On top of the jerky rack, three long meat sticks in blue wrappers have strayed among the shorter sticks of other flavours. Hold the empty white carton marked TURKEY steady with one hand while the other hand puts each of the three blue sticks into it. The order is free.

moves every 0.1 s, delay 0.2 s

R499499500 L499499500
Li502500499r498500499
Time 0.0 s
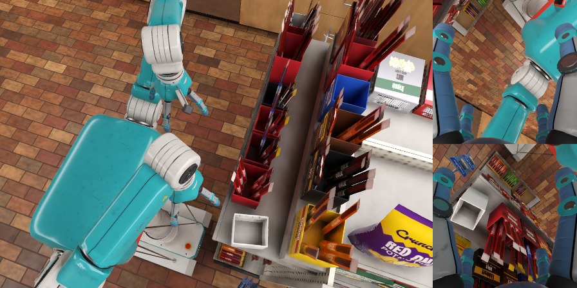C567 R482667294501600499531501595126t500427623i572500623m500572623r428500623e437642246 L476663348500600499468500405126t500573623i573500623m500427623r427500623e467646411

Li508500496r492500496
Li514500492r486500492
Li519500488r481500488
Li514500491r486500491
Li510500493r490500493
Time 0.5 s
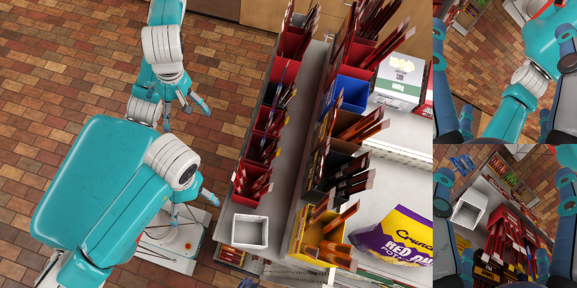C567 R482667294500600499531500595126t500427623i572500623m500572623r428500623e437642246 L476663348500600499468500405126t500573623i586500616m500427623r414500616e467646411

Li505500496r495500496
hold
hold
Rt500497499i503500499m500503499r497500499 Li501500499r499500499
Rt500488494i513500494m500513494r487500494
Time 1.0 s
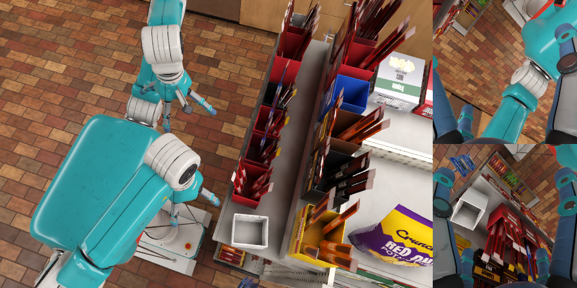C567 R482667294500600499531500595126t500427623i572500623m500572623r428500623e437642246 L476663348500600500468500405126t500573623i596500609m500427623r404500609e467646411

Rt500477485i524500485m500524485r476500485
Rt500473479i527500479m500527479r473500479
Rt500480482i520500481m500520481r480500481
hold
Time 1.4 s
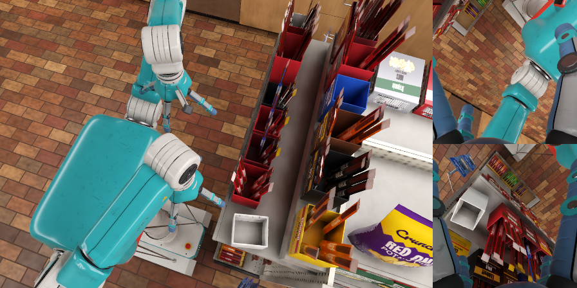C567 R482667294500600499531500595126t500405609i594500611m500594611r406500611e437642246 L476663348500600500468500405126t500573623i596500608m500427623r404500608e467646411

hold
hold
R500500500t500500501i503500497m500503497r497500497 L501499500t500499500m500501500
R504504495503502501500t500507507i495500505m500495505r505500505e506504488 L506500501499500497500t500491500m500509500e505503502
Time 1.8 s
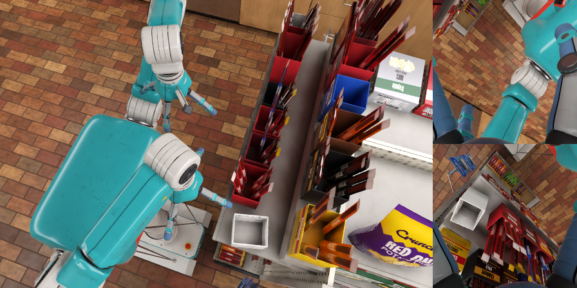C567 R482667294500600499531500595126t500395599i602500603m500602603r398500603e437642246 L476663348500600500468500405126t500573623i596500608m500427623r404500608e467646411

R510510489507504501500t500511509i490500508m500490508r510500508e511508475 L512502501498500493500t500488500m500512500e509507504
R516517481511506502500i493500506m500493506r507500506 L516504500497500491500t500489500m500511500e511509506
R520522476513508503500t500501499i496500503m500496503r504500503 L518504500497500491500t500492500m500511500e511509506
R520524475514508503500i498500501m500498501r502500501e512519455 L518503501497500491500t500494500m500511500
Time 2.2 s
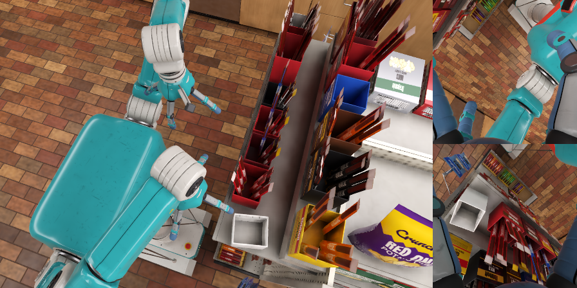C567 R486671290499600509537492593126t500411615i594500609m500594609r406500609e440645236 L481664349509600497468500405109t500561623i596500608m500439623r404500608e470648413

R520525475515508502500t500498496e516527452 L517503502497500491500t500495500m500511500
R520525475515509502500t500496497i492500506m500492506r508500506e516532454 L517504502497500491500t500495500m500511500
R521525475515509503500t500498498i499500500m500499500r501500500e514534458 L517504501497500491500t500494500m500511500
R521525475515508503500t500502501e509532463 L517503501496500491500t500492500m500511500
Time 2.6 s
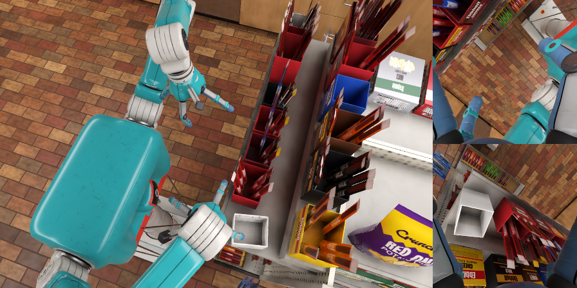C567 R496683279497595531549474583126t500407610i591500611m500591611r409500611e447656216 L489666349522597492468500405089t500554624i596500608m500452624r404500608e472651416

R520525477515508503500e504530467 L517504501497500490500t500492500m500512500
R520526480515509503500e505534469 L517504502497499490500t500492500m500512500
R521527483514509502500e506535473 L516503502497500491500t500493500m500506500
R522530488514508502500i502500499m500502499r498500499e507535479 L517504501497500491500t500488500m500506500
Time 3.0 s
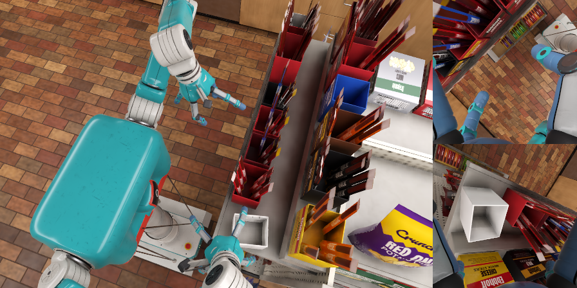C567 R506694270498585553560459568126t500408610i590500612m500590612r410500612e450670201 L498668349536592488468500405065t500544624i596500608m500465624r404500608e473654419

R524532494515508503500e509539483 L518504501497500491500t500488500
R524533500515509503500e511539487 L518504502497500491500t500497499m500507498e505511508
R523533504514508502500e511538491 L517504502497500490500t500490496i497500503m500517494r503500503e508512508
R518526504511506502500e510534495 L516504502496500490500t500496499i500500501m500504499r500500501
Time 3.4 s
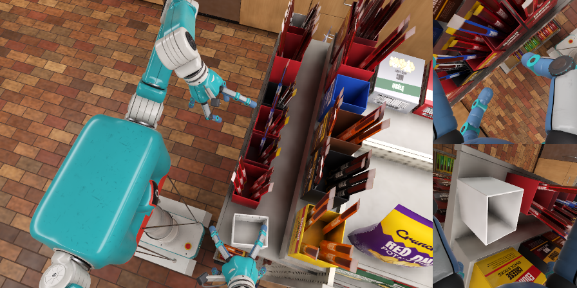C567 R517708267503571571570448549126t500409611i592500611m500592611r408500611e454687194 L506670350548586484468500405048t500532623i596500608m500471623r404500608e474658423

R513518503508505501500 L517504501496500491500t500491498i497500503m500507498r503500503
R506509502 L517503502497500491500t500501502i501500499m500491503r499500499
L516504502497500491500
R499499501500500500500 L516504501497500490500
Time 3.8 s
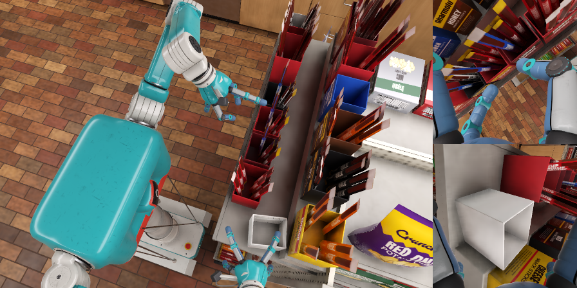C567 R523716268507562578574444537126t500409611i592500611m500592611r408500611e457697192 L515672350560577480468500405033t500525622i594500610m500479621r406500610e476663426

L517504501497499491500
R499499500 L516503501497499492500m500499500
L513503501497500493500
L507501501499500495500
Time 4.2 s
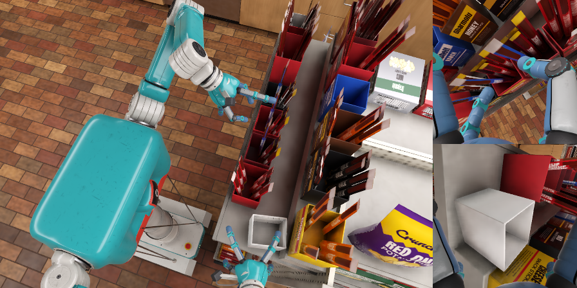C567 R523717269507562579574444537126t500409611i592500611m500592611r408500611e457698192 L523674350570568477468500405043t500528623i595500610m500472623r405500610e477666429

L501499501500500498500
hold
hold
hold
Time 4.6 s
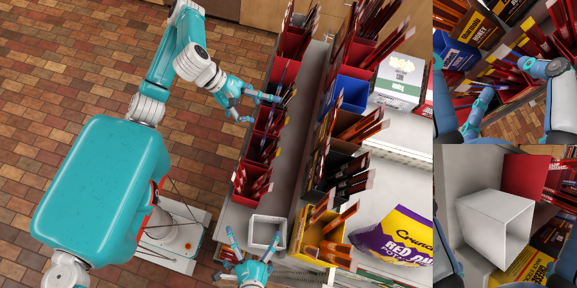C567 R523717268507562579574444537126t500409611i592500611m500592611r408500611e457698192 L525675351573564476468500405043t500528623i595500610m500472623r405500610e477668430

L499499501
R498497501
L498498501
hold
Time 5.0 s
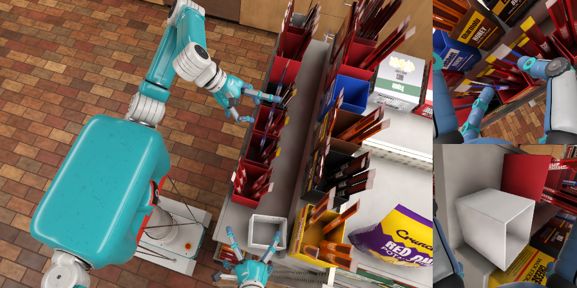C567 R523716269507562578574444537126t500409611i592500611m500592611r408500611e457697192 L525675351573564476468500405043t500528623i595500610m500472623r405500610e477668430

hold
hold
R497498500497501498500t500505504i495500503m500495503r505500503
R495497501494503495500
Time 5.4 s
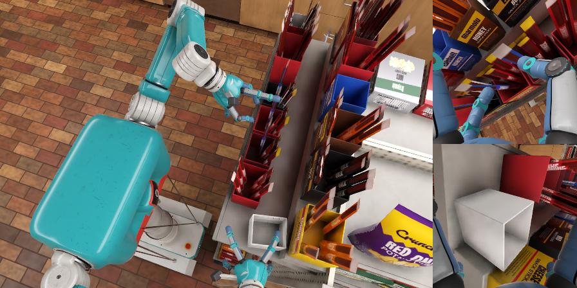C567 R523716269507562579574444537126t500409611i592500611m500592611r408500611e457697192 L525674351573564476468500405043t500528623i595500610m500472623r405500610e477668430

R492495501492505491500t500505504i495500503m500495503r505500503
R490495501489506489500t500505504i495500504m500495504r505500504
R490496500488506489500t500505503i495500504m500495504r505500504
R491495501488506489500
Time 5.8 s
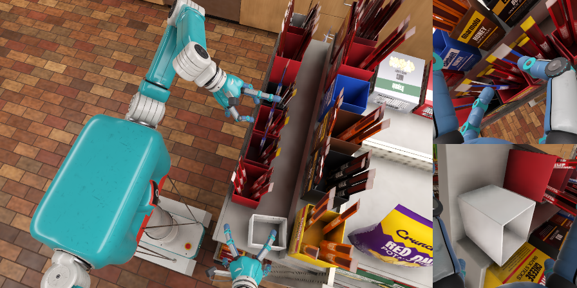C567 R520715269520569570570440539126t500415616i586500614m500586614r414500614e452691189 L525674351573564476468500405043t500528623i595500610m500472623r405500610e477668430

R491495501488506489500t500503502i497500502m500497502r503500502
R491496501488507489500t500507503i491500504m500491504r509500504
R491496501487507489500t500501500i497500502m500497502r503500502
R491496502487506489500t500498499i501500500m500501500r499500500e488474507
